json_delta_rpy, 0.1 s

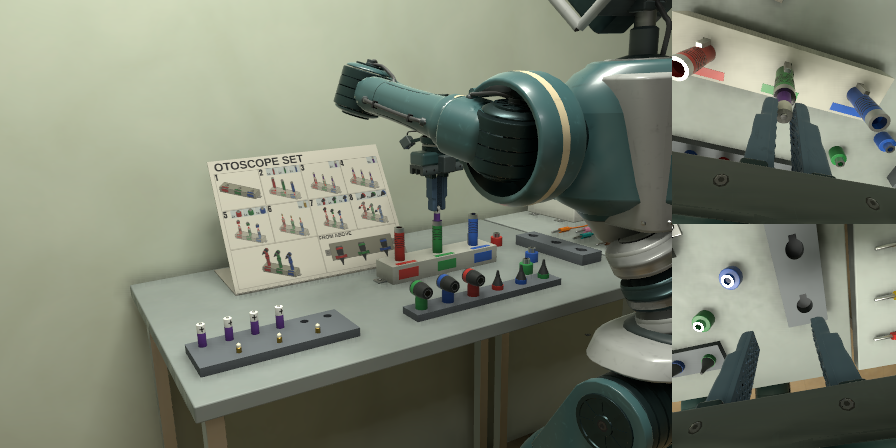R 388 -250 956, 0 0 -100, 1 -100 0, 46. L 498 26 949, 1 0 -100, 6 -100 0, 13. Base. Camera -587 796 1248, 87 -42 -24, -44 -89 -5

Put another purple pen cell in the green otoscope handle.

{"left": {"position": {"x": 0.0, "y": 0.2, "z": -7.1}, "grip": 0.08}}
